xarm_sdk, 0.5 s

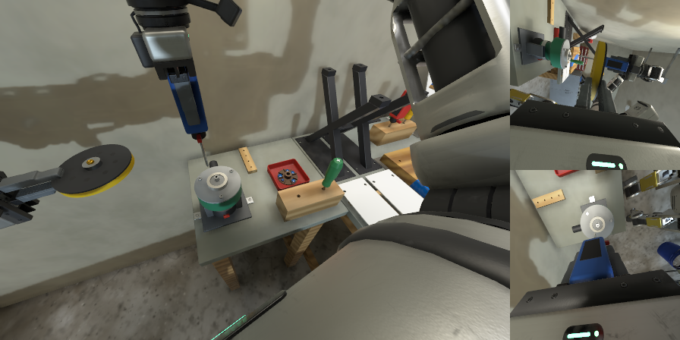R 416 -83 340, 0 0 -100, -98 22 0, 42. L 452 170 260, -8 -100 0, 0 0 100, 13. Base. Head -30 48. Camera 109 -39 498, 58 -33 -74, -50 -87 0
right.set_servo_cartesian([416.2, -83.2, 340.2, 179.8, -0.2, -102.7])
right.set_gripper_position(323)
left.set_servo_cartesian([451.9, 170.2, 259.8, 90.1, 0.1, -4.5])
left.set_gripper_position(103)
base.move(0.0, 0.0, 0.0)
head.move(-29.9, 47.9)

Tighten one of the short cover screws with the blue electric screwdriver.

right.set_servo_cartesian([434.2, -57.7, 305.5, 180.1, 0.1, -102.7])
right.set_gripper_position(247)
left.set_servo_cartesian([451.5, 169.9, 260.6, 90.0, 0.1, -4.6])
left.set_gripper_position(1)
base.move(-0.1, 0.0, 0.0)
